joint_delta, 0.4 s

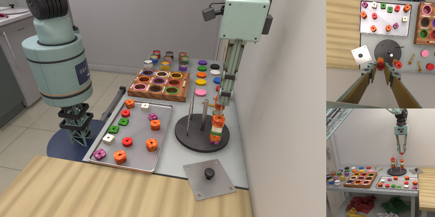R joints 30 48 71 0 62 -25, 850 -469 1061, 0 0 -100, 8 100 0, 29. Torso joints 153. Camera 768 -981 1365, -14 79 -59, 98 18 1

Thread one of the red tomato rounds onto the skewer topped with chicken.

R501505503501491499497
